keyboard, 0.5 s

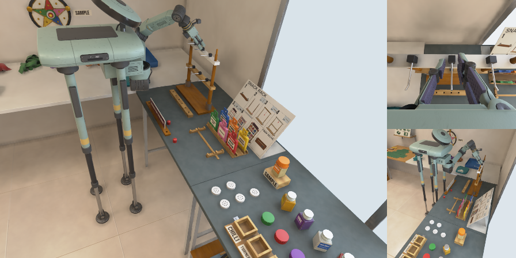R 94 567 1573, 58 76 28, 44 -1 -90, 27. Base. Camera 1772, 6 62 78, 100 -9 0

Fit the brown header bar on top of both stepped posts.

> a55 r16 s3 i1 e8 l1 z3
